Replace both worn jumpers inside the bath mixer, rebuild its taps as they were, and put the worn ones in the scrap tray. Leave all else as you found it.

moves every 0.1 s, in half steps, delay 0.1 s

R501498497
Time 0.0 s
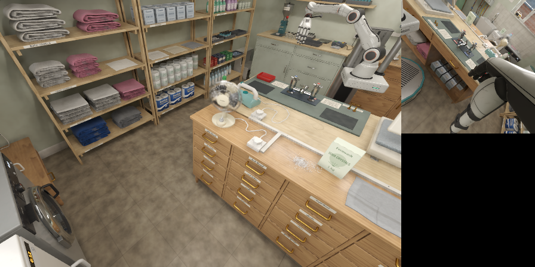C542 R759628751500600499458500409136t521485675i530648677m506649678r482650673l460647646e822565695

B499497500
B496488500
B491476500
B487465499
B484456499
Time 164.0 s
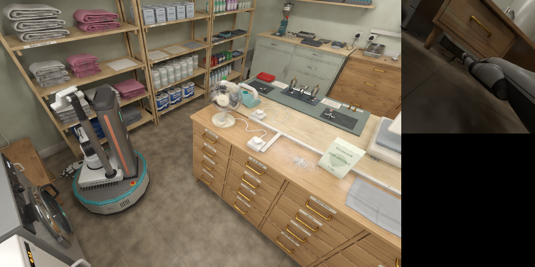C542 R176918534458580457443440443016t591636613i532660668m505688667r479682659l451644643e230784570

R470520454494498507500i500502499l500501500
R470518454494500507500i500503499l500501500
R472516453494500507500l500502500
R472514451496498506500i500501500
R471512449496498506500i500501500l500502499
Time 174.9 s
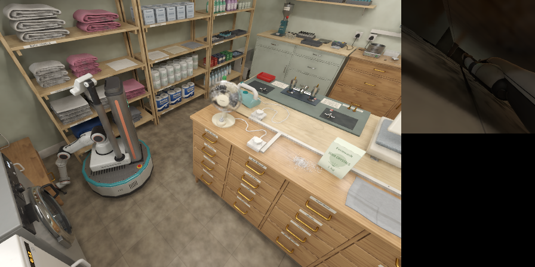C542 R127928459453574451449432447026t591636613i533679661m505688667r479682659l448662635e209807522

R496498484 B496489503
R497498486 B497490503
R500498489 B498491503
R500498489500502500500 B498492503
R498498490 B498493502
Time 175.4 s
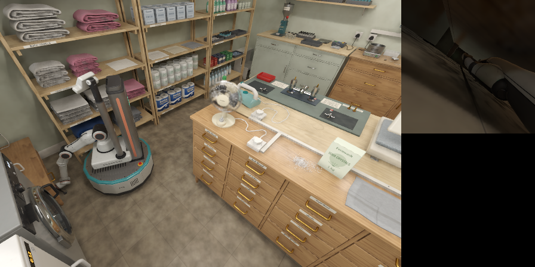C542 R128928459454574451449433446026t591636613i533679661m505688667r479682659l448662635e210808524

R497498493 B498494502
R498498494 B498495501
R500498494 B498496501
B499497501
R499496498
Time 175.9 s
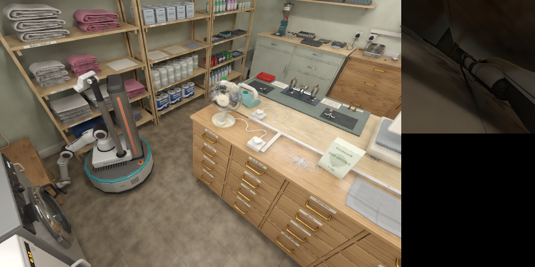C542 R128928459454574451449433446026t591636613i533679661m505688667r479682659l448662635e211808526

hold
hold
hold
R497498499
R496498495
R493498492
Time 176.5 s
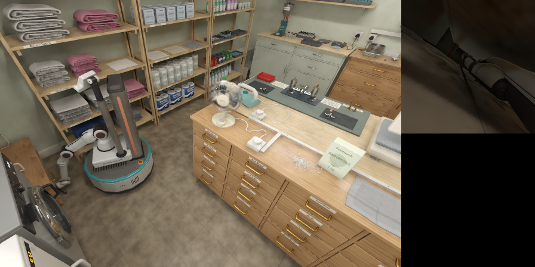C542 R127928459454574451449433446026t591636613i533679661m505688667r479682659l448662635e211808526

R491496489
R489496489
R489498489
R489498489
R490498491
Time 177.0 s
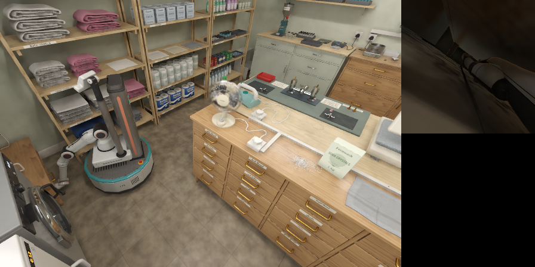C542 R125927456454574451449433446026t591636613i533679661m505688667r479682659l448662635e212810525

R493498492
R496498495
R497498497
hold
hold
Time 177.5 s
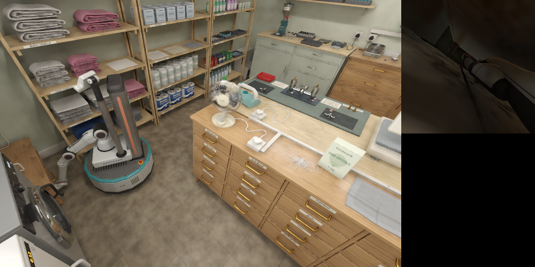C542 R123928454454574451449433446026t591636613i533679661m505688667r479682659l448662635e213812525

R501496502
hold
R500498500500502500500
hold
hold
